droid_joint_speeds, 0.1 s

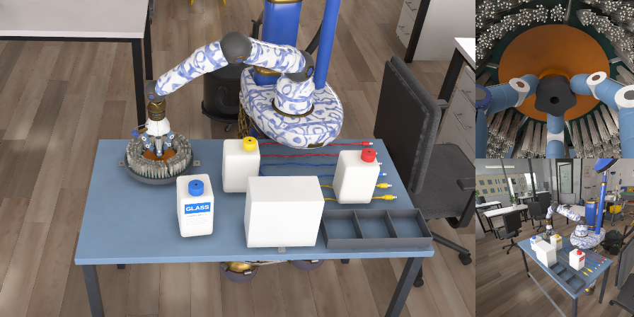R joints 61 57 -39 92 45 48 66, 80 -509 68, -1 1 -100, -100 9 1, 34, tips 0 -24 146, 22 13 146, -21 13 146. Torso joints 529. Base. Camera 1584 -679 1272, -74 23 -63, 25 97 6

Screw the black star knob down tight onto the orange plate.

[-0.26, 0.16, -0.39, 0.02, 0.39, 0.21, 1.92, 0.87, 0.000, 0.000, 0.000, -0.004, 0.013, 0.006, -0.001, 0.010, 0.014, 0.000, 0.000, 0.000, 0.00]
